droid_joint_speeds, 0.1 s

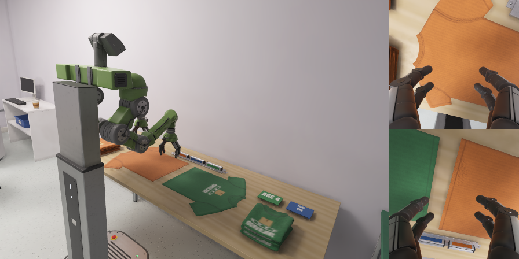R joints -6 -47 93 70 114 155 14, 390 -166 131, -1 0 -100, -28 96 1, 90, tips 18 -56 147, 18 50 147, -18 50 147, -18 -50 147. L joints -8 -37 91 64 105 165 -142, 420 152 151, 0 0 -100, 27 -96 0, 90, tips 18 56 147, 18 -50 147, -18 -50 147, -18 50 147. Torso joints 708. Base. Camera -661 -1125 733, 77 57 -29, 60 -79 6

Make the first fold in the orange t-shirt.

[-0.05, 0.44, -0.03, -0.47, -0.01, -0.03, -0.49, 0.42, 0.000, 0.026, 0.000, 0.000, -0.034, 0.000, 0.000, -0.034, 0.000, 0.000, 0.034, 0.000, 0.05, 0.68, -0.23, -0.57, 0.11, -0.18, 0.63, 0.42, 0.000, -0.025, 0.000, 0.000, 0.032, 0.000, 0.000, 0.032, 0.000, 0.000, -0.031, 0.000, 0.003, 0.000, 0.000, 0.00]
